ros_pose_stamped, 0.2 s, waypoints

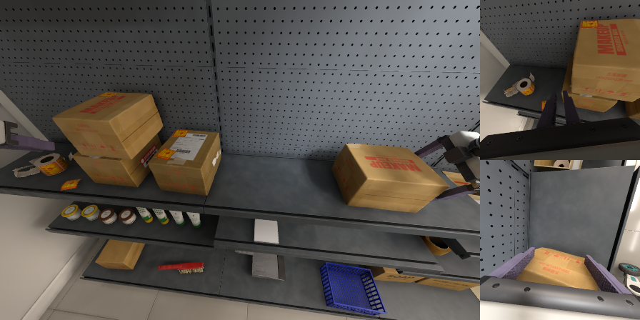R 557 -554 975, 31 3 -95, -95 5 -31, 128. L 467 580 1108, 68 21 -70, 28 -96 -1, 17. Base. Head 5 41. Camera 154 6 1371, 75 6 -66, 8 -100 0
right_pose: {position: {x: 0.5574, y: -0.5540, z: 0.9750}, orientation: {x: -0.681, y: 0.715, z: -0.100, w: 0.125}}
right_gripper: {position: 0.1278}
left_pose: {position: {x: 0.4668, y: 0.5799, z: 1.1080}, orientation: {x: -0.913, y: -0.128, z: -0.382, w: 0.059}}
left_gripper: {position: 0.0166}
base: {forward: 0.0000, left: 0.0000, turn_left: 0.000}
head: {pan: 0.080, tilt: 0.719}

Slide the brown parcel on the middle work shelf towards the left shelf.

right_pose: {position: {x: 0.5642, y: -0.5146, z: 0.9760}, orientation: {x: -0.696, y: 0.700, z: -0.094, w: 0.130}}
left_pose: {position: {x: 0.4652, y: 0.5252, z: 1.1101}, orientation: {x: -0.920, y: -0.102, z: -0.376, w: 0.044}}
left_gripper: {position: 0.0005}
base: {forward: 0.0000, left: 0.0001, turn_left: 0.000}
head: {pan: 0.079, tilt: 0.718}
